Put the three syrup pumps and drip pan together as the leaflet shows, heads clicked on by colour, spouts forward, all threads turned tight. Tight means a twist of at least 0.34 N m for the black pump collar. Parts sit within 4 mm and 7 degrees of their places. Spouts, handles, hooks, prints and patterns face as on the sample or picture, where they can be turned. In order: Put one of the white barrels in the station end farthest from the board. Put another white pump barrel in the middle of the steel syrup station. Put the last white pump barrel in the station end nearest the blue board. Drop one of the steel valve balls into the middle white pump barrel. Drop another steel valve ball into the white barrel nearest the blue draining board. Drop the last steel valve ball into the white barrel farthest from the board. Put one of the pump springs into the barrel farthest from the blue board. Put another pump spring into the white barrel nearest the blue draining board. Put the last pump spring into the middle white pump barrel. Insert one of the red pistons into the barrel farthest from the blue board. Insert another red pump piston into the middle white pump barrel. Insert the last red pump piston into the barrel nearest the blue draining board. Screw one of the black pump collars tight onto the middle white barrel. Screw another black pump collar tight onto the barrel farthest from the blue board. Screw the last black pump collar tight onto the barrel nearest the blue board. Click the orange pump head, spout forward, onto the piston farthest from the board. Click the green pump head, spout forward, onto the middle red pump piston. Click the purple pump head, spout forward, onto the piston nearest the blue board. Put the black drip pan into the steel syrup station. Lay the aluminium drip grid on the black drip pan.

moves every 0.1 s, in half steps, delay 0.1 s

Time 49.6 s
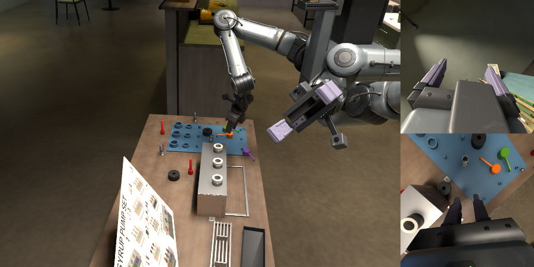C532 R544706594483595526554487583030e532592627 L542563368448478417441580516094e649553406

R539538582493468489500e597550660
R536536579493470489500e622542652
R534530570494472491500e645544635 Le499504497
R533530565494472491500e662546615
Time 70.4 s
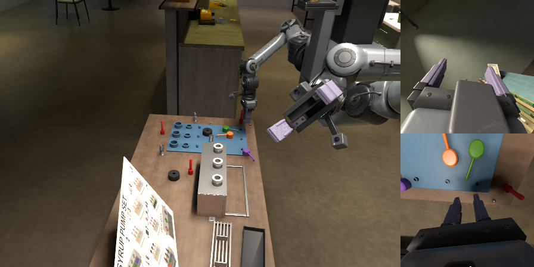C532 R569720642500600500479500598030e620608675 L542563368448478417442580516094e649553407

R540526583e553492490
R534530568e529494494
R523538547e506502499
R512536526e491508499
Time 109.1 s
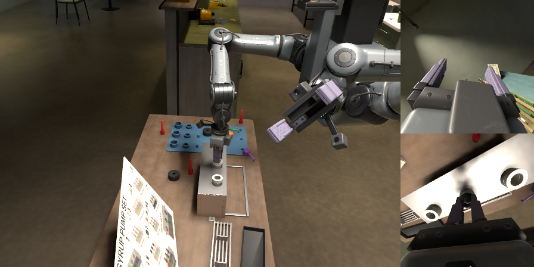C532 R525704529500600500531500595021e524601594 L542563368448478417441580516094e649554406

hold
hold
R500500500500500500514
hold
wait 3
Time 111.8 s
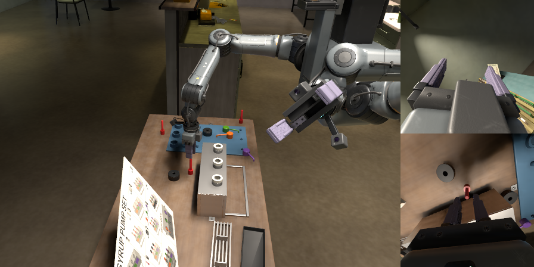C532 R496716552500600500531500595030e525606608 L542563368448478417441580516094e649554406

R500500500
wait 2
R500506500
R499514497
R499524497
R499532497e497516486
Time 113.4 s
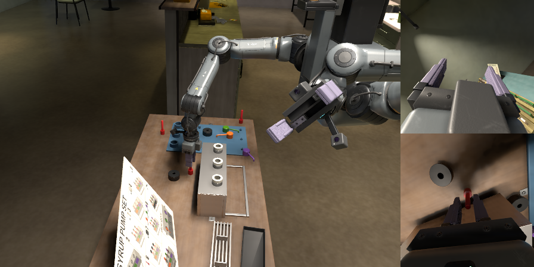C532 R496727552500600500531500595030e525613604 L542563368448478417441580516094e649554406

hold
hold
hold
hold
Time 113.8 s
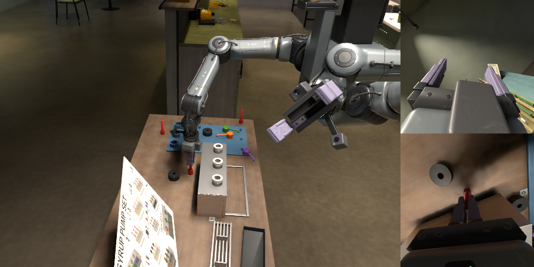C532 R496727551500600500531500595011e525613604 L542563368448478417441580516094e649554406

R500500500500500500497
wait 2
R500492500
R500478500
R501460498
R503442495
R506424487
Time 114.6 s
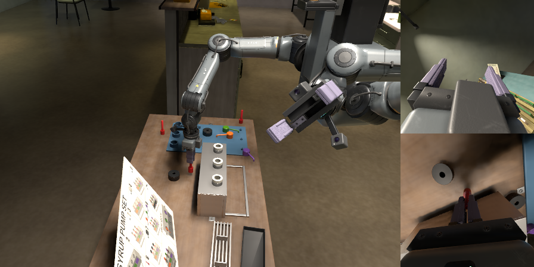C532 R497722551500600500531500595011e525610605 L542563368448478417441580516094e649554406

R511410478
R517408468
R522412460e502446485
R529424445
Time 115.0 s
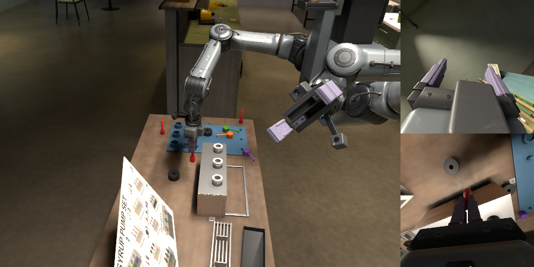C532 R500701546500600500531500595011e525596606 L542563368448478417441580516094e649554406

R535436432
R541452422
R544466417
R548476414
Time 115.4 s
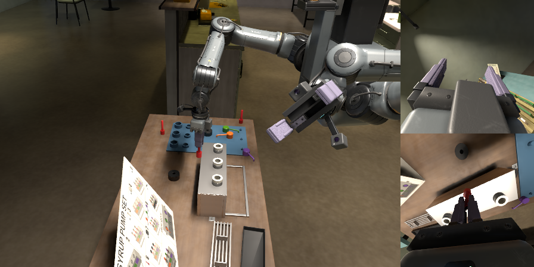C532 R508688530500600500531500595011e525591595 L542563368448478417441580516094e649554406

R547482412e506478417
R546488413e513470414
R543492418
R537504436
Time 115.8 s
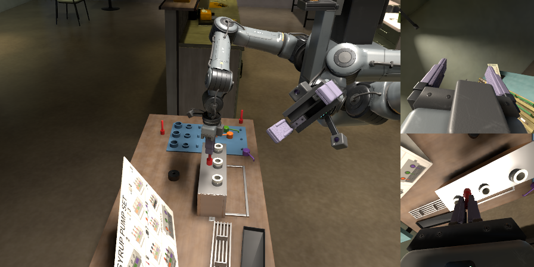C532 R517685513500600500531500595011e526587581 L542563368448478417441580516094e649554406

R528514451
R516516470
R507512485
R500506496
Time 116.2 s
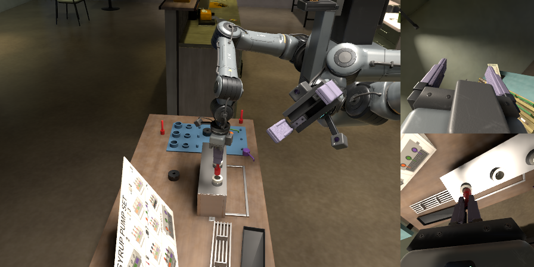C532 R523687502500600500531500595011e528590570 L542563368448478417441580516094e649554406

hold
R500500500
hold
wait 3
R500506500
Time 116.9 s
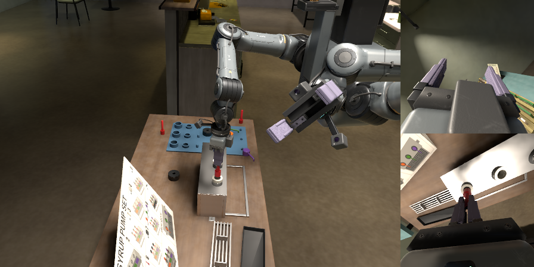C532 R523688502500600500531500595011e528590570 L542563368448478417441580516094e649554406

R498512499
R498516499
R500518500
R500516500
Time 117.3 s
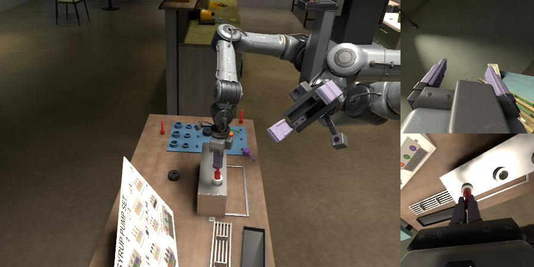C532 R523691501500600500531500595011e527592569 L542563368448478417441580516094e649554406

R500514500
hold
hold
hold
R500514500
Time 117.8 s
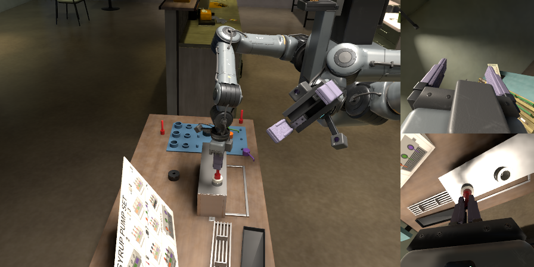C532 R523692501500600500531500595011e527593569 L542563368448478417441580516094e649554406

R500526500
R500536500
R500540500
R500536500
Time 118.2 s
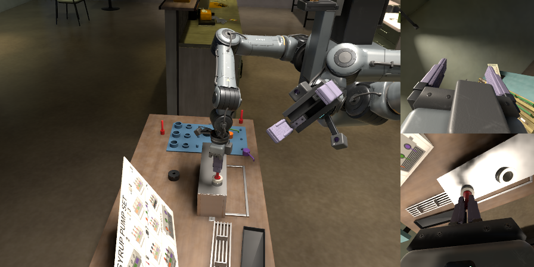C532 R523696501500600500531500595011e527596568 L542563368448478417441580516094e649554406

R500528500
R502514501
R502510501
R502506501
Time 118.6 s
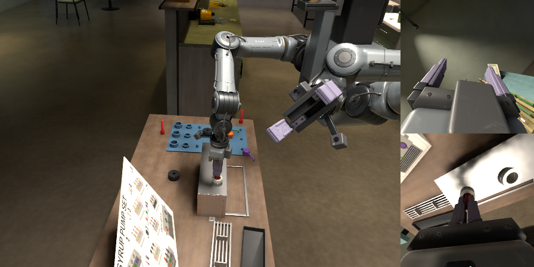C532 R523700501500600500531500595011e527598568 L542563368448478417441580516094e649554406

R500504500
R500502500
hold
hold
R500502500500500500514
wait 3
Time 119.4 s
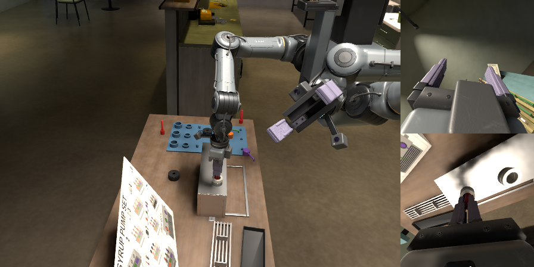C532 R523699501500600500531500595011e527598568 L542563368448478417441580516094e649554406

hold
hold
R500496500
R500486500e502482501
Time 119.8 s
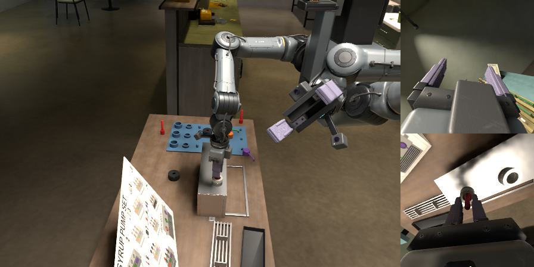C532 R523700501500600500531500595025e527598568 L542563368448478417441580516094e649554406

R499470502
R498452503
R496452510502500501505
R490464520502502501500
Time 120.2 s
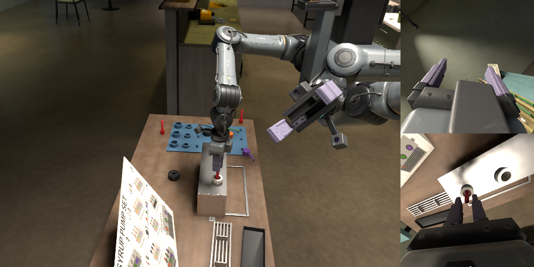C532 R523692502500600500531500595025e527593569 L542563368448478417441580516094e649554406

R483480536502504501500
R474494554502504501500
R466504571502506501500
R458508584501508503500
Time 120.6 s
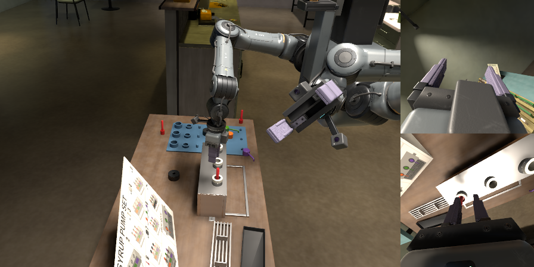C532 R519688511499600501534499594030e526590576 L542563368448478417441580516094e649554406

R454512591502510504500
R454518594506512506500e498496564
R455520592506514506500e500500561
R454520594504512505500e502502565
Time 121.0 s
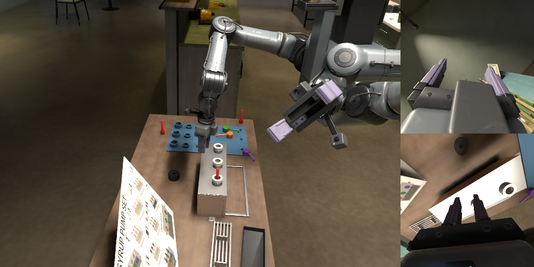C532 R509692531496600504541498591030e525589591 L542563368448478417441580516094e649554406

R455522597504510505500e505506564
R454520594503510507500e507506561
R455522592501512506500e509506557
R455522592502512504500e510508556
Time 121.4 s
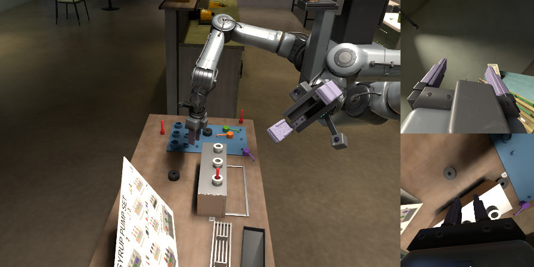C532 R498696552492599507549498587030e526591606 L542563368448478417441580516094e649554406

R455522592504510505500
R454520594504510505500
R454520591504510505500e514522551
R452520593503510507500e517540557
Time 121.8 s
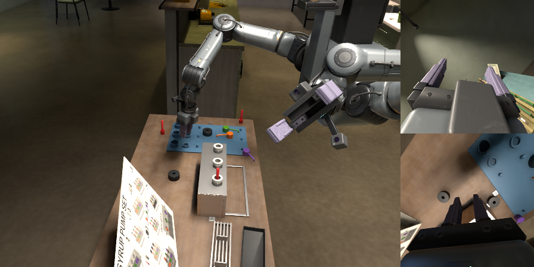C532 R487701575490599510557498582030e529594620 L542563368448478417441580516094e649554406

R454522594503510507500e517542553
R456522595502512504500
R455520592502512504500
R455520592504510505500e515528533
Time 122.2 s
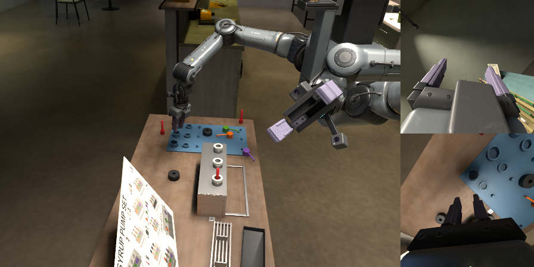C532 R478706594488598513563498577030e532600628 L542563368448478417441580516094e649554406

R455520592503510507500
R454522594504510505500
R452520593504510505500
R455520589503510507500
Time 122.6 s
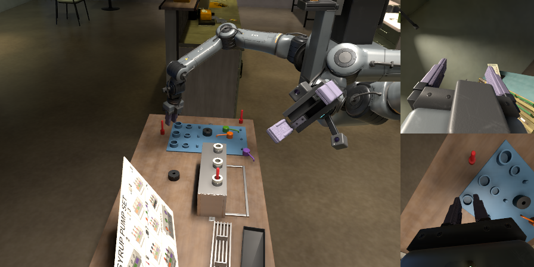C532 R468710614485598516569498572030e535606633 L542563368448478417441580516094e649554406

R463518580501510506500
R469514566502508504500
R476510546502504504500
R485506528501502503500
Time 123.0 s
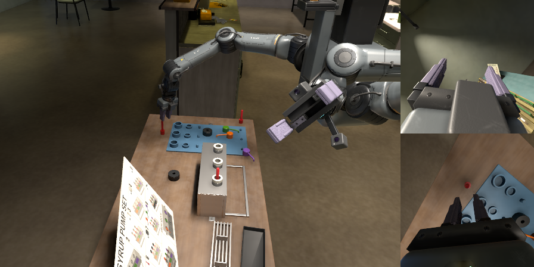C532 R459714632483597519574500568030e534611633 L542563368448478417441580516094e649554406

R493504515502502501500
R497502505
hold
hold
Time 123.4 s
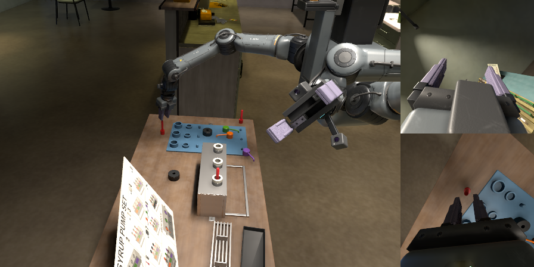C532 R458715633483597520574500567030e534612632 L542563368448478417441580516094e649554406

hold
hold
R497506501
R494516501
R493526503
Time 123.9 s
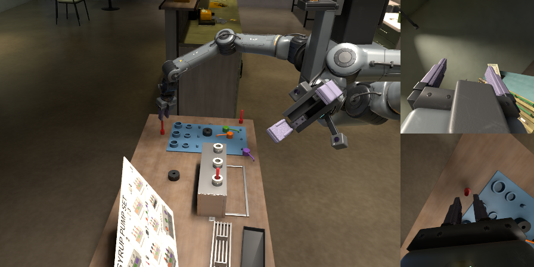C532 R458716634483596520574500567030e534612632 L542563368448478417441580516094e649554406

R494534506
R493538507
R493536507
R493528503
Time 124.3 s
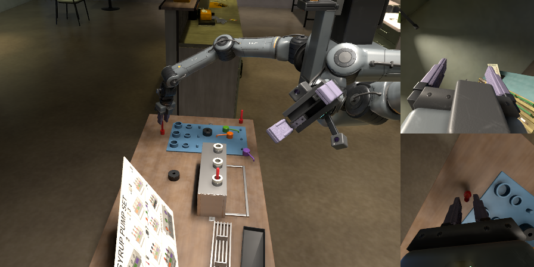C532 R456723635483597520574499567030e532617628 L542563368448478417441580516094e649554406

R496520502
R498510503
hold
hold
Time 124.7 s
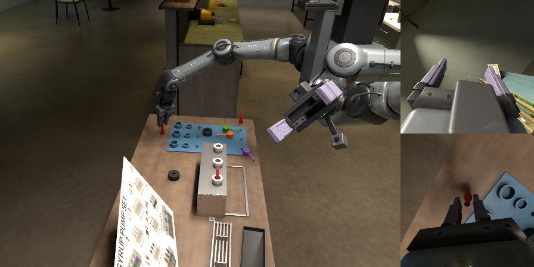C532 R456727636483597520574500567030e532621625 L542563368448478417441580516094e649554406

R500500500500500500478
hold
hold
hold
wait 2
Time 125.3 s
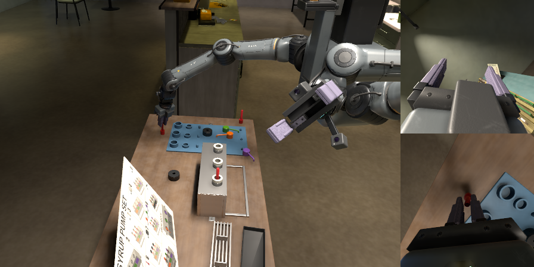C532 R456727636483597520574500567011e532621625 L542563368448478417441580516094e649554406

hold
hold
R500490500
R502478497
R507462488
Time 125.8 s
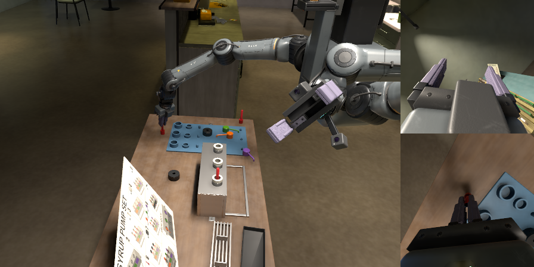C532 R456726636483597520574500567010e532621625 L542563368448478417441580516094e649554406

R517452473e510452530
R533454450e509450531
R546462429
R553466417
